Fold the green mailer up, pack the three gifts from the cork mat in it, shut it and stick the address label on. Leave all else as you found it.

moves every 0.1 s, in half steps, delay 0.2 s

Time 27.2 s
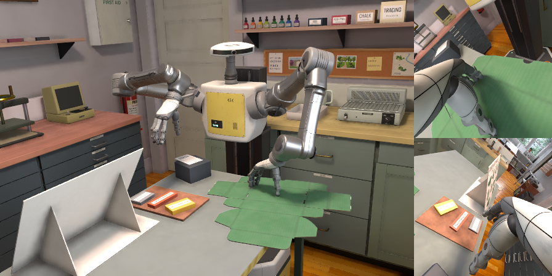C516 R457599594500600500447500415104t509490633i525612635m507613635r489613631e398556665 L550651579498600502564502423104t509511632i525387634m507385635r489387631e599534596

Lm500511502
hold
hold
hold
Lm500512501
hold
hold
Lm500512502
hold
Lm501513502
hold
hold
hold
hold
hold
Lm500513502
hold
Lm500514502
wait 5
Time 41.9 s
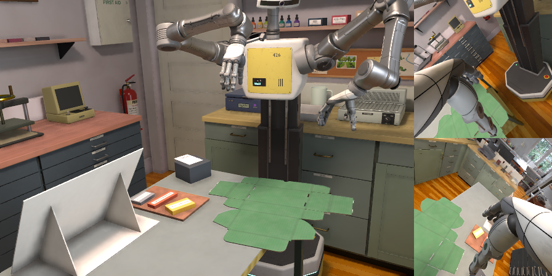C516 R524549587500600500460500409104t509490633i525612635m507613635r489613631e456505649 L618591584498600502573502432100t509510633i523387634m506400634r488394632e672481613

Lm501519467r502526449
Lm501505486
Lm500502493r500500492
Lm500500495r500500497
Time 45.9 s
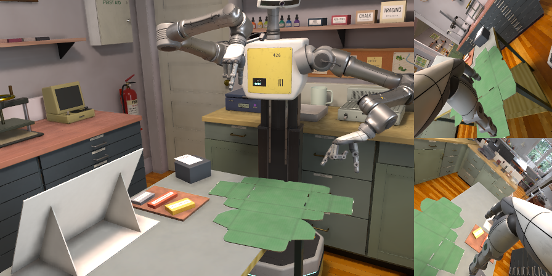C516 R524549587500600500460500409074t509490633i516612634m507547580r489544572e456505649 L615628571476595480594517471073t509510633i516388634m507453580r489457571e709568634

L472494519504514507500e480526488
L489496511
L496498505
L499498502499500502500
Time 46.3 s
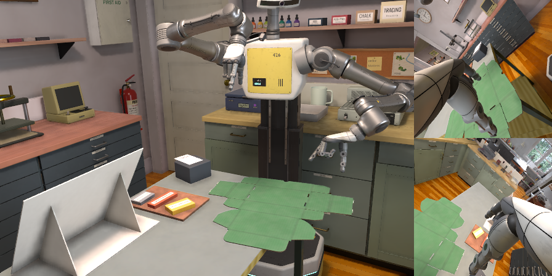C516 R524549587500600500460500409074t509490633i516612634m507547580r489544572e456505649 L607627576468594488588525459073t509510633i516388634m507453580r489457571e704577632

hold
hold
hold
hold
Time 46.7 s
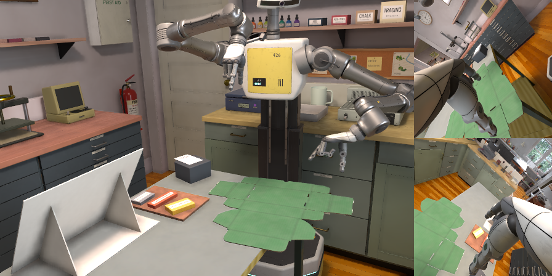C516 R524549587500600500460500409074t509490633i516612634m507547580r489544572e456505649 L606627576467594488588526459073t509510633i516388634m507453580r489457571e704578632

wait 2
R507504506502500494500
R520514512506500485500
R536524518512500472500e496532493
R555532526516500459500e491544493
R572532532521502446500e490558493
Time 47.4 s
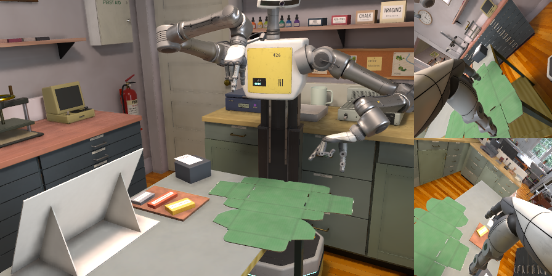C516 R527551588507600503460506409074t509490633i516612634m507547580r489544572e456507649 L607627576467594488588526459073t509510633i516388634m507453580r489457571e704578632

R586526541529506431500e487574494
R597512548537512419500e487590496
R601490549546518409500e490606497
R592462542555524399500e488618507
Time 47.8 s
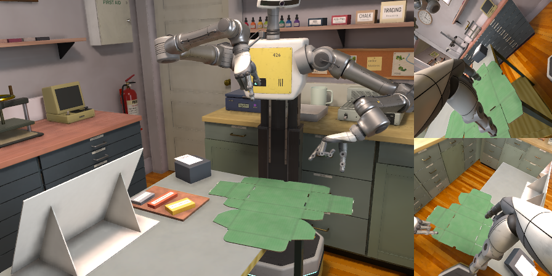C516 R545557595548586519466538414074t509490633i516612634m507547580r489544572e454518648 L606627576467594488588526459073t509510633i516388634m507453580r489457571e704578632

R575432527566530390500e487630517
R547406509576536382500e491636526
R509392484588540379500e494638536
R468390458598542380500e498634545
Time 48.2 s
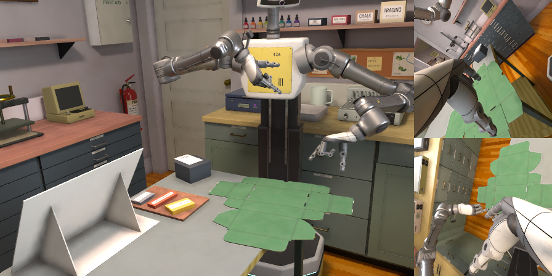C516 R564547602591531529493579439074t509490633i516612634m507547580r489544572e452541649 L607627576467594488588526459073t509510633i516388634m507453580r489457571e703578632

R432410438603542383500e500624554
R407446424607540391500e497612562
R394490417611536398500e499598562
R396540419613534409500e499584562
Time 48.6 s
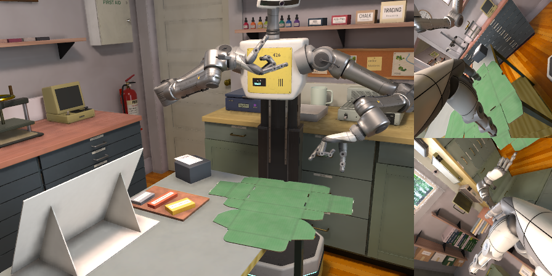C516 R557520590575437480564577497074t509490633i516612634m507547580r489544572e450566657 L606627576467594488588526459073t509510633i516388634m507453580r489457571e704578632

R408590429615532422500e497572562
R422634445617528431500e497562562
R438666468615526438500e500556560
R456694494616524447500e500550560
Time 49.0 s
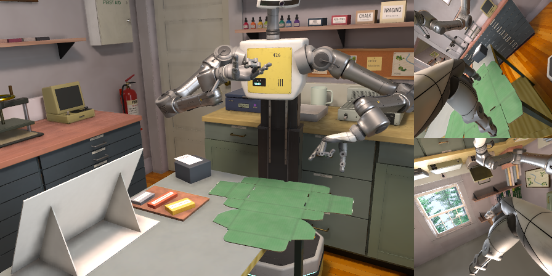C516 R534532571523451416597516517074t509490633i516612634m507547580r489544572e448582670 L606627576467594488588526459073t509510633i516388634m507453580r489457571e704578632

R472706525614520455500e500544558
R487706554610518462500e501540556
R499694577602514470500e504534551
R509672594594512474500e504528547
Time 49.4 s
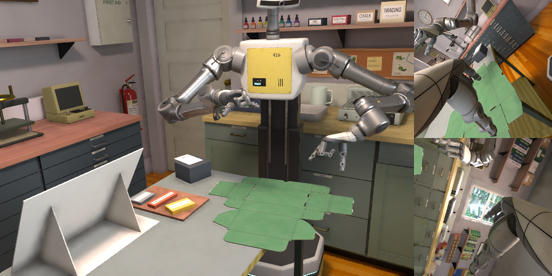C516 R526570569503517402597475499074t509490633i516612634m507547580r489544572e448592683 L606627576467594488588526459073t509510633i516388634m507453580r489457571e704578632

R513646601584510480500e503522540
R514618599575506485500e503518534
R515590589561504488500e503514526
R513564574546502492500e501510519
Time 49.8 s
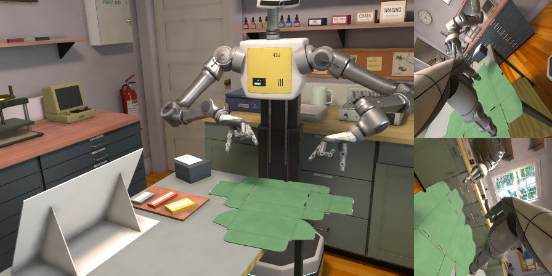C516 R527614591506579439588468466074t509490633i516612634m507547580r489544572e449600695 L606627576467594488588526459073t509510633i516388634m507453580r489457571e703578632

R508540552530502496500e501506511
R505518528518500497500e499500504
R501504511e499498498
Re499498496
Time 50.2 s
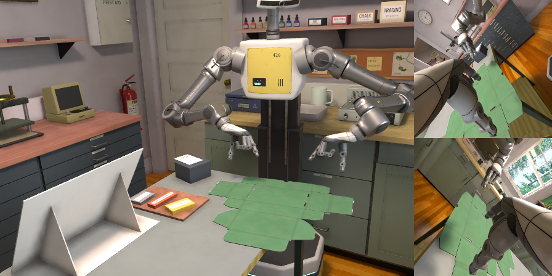C516 R530627605509593464586474456074t509490633i516612634m507547580r489544572e450603700 L606627576467594488588526459073t509510633i516388634m507453580r489457571e703578632

hold
hold
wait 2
R499496504
hold
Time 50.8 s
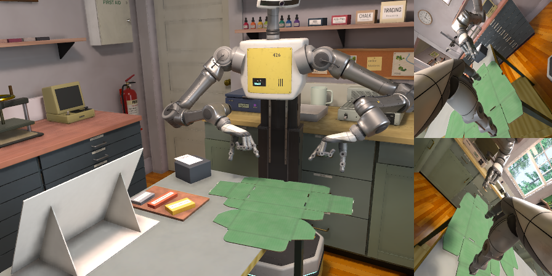C516 R530627606510594467586475455074t509490633i516612634m507547580r489544572e450603700 L606627576467594488588526459073t509510633i516388634m507453580r489457571e703578632

R499498504
hold
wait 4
R499522502t501504501i500494501 L499522502t501495501i500502501
R498548501t501507501i500491501 L499548502t501492501i500505501
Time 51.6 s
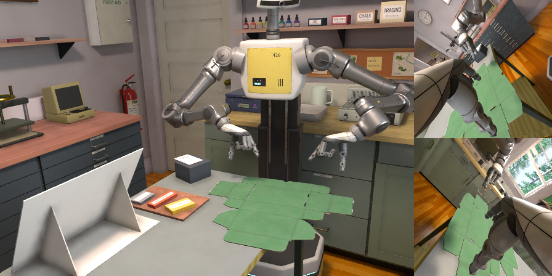C516 R530627607510594467586475455074t509490633i516612634m507547580r489544572e450603700 L606627576467594488588526459073t509510633i516388634m507453580r489457571e703578632

R499558504499502502500t502510501i500489501 L499558502t502489501i500508501
R499552504t502510500i500490500 L499554504499500498500t502490500i500510500
R500532506t502510500i500490498 L499532504t502490499i500510500
R499512504t502509497i500489494 Lt502490496i500510498
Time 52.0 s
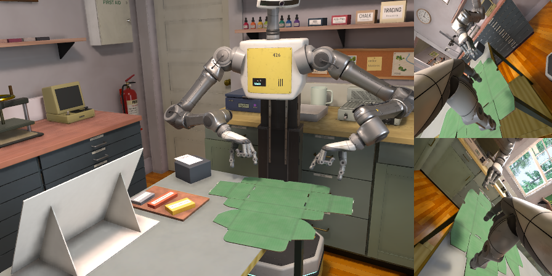C516 R530637607509594467586475455060t510499634i516601636m507547580r489544572e452606703 L607637576467594488588526459060t510500634i516395636m507453580r489457571e701583633

Rt502510494i500489491 Lt502490493i500510495
Rt502510491i500490490 Lt503490490i500511491
Rt503510491i500496495 Lt502492492i500510490
Rt501504495i500497497 Lt501497496i500504495
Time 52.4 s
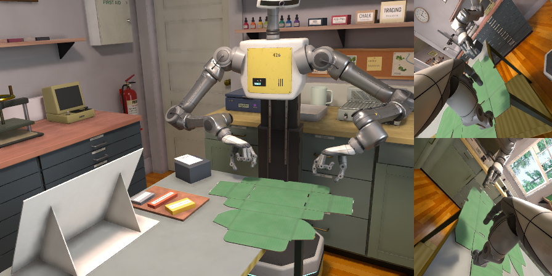C516 R530640607509594467586475455039t513512630i516586628m507547580r489544572e453607704 L607640576468594487588525459039t513487629i516410632m507453580r489457571e700585633

Rt501502497 Lt500498498i500504497
L499498504i500502499
Rt500502499
Rt499500503i500497500r500500499 Lt499499502i500502499
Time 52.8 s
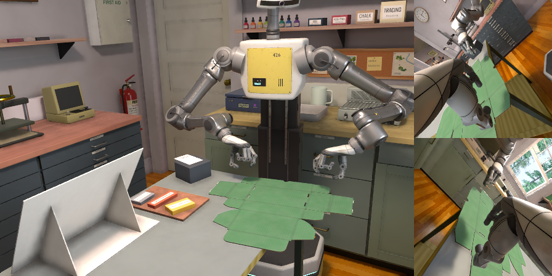C516 R530640607509594467586475455030t514518623i516582624m507547580r489544572e454607704 L607640576468594487588525459030t514482623i516418624m507453580r489457571e701585633

R499500502t500501500i500499500 L499500502t500501500i500500499
R500520500t500502500i500498500 L499522502t500499500i500502499
R502544499t501508497i501494498m500500498r500500498 L500546500t500493499i501507499m500500497r500499498
R502552499t500501499i500501500m500499500r500500501 L500554500t501488498i502512497r500500497
